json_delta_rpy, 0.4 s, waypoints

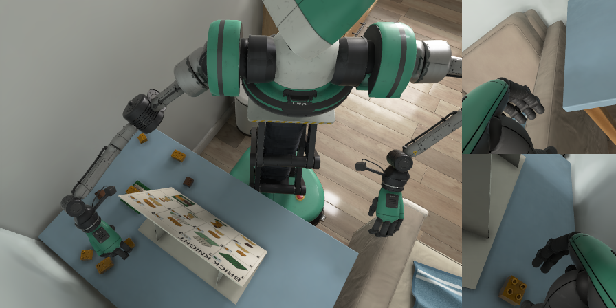R 465 -535 786, 0 -1 -100, 69 72 -1, 45, tips 15 17 124, 23 77 125, 6 77 125, -10 41 66, -22 39 60. L 352 269 814, 16 -3 -99, -98 9 -17, 46, tips 15 -17 124, 21 -77 125, 4 -78 125, -12 -78 122, -27 -80 109. Base. Camera 630 -123 1782, -46 -7 -89, -7 100 -4

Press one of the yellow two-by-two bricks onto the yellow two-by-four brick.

{"right": {"position": {"x": -6.9, "y": 1.2, "z": -36.6}, "rotation": {"roll": 0.0, "pitch": 0.0, "yaw": -0.1}, "grip": 0.35, "thumb": {"thumb_x": 0.0, "thumb_y": 8.0, "thumb_z": 0.0}, "index": {"index_x": 0.0, "index_y": -8.0, "index_z": 0.0}, "middle": {"middle_x": 0.0, "middle_y": -8.0, "middle_z": 0.0}, "little": {"little_x": 0.3, "little_y": 0.0, "little_z": 0.1}}, "left": {"position": {"x": 0.4, "y": 0.1, "z": -0.3}, "grip": 0.48, "thumb": {"thumb_x": -0.1, "thumb_y": 0.3, "thumb_z": 0.0}, "index": {"index_x": 0.0, "index_y": -0.4, "index_z": -0.3}, "middle": {"middle_x": -0.1, "middle_y": -0.6, "middle_z": 0.3}, "ring": {"ring_x": 0.0, "ring_y": -0.2, "ring_z": 0.0}, "little": {"little_x": 0.0, "little_y": 0.1, "little_z": 0.0}}, "base": {"forward": 0.2, "left": 0.0, "turn_left": 0.0}}
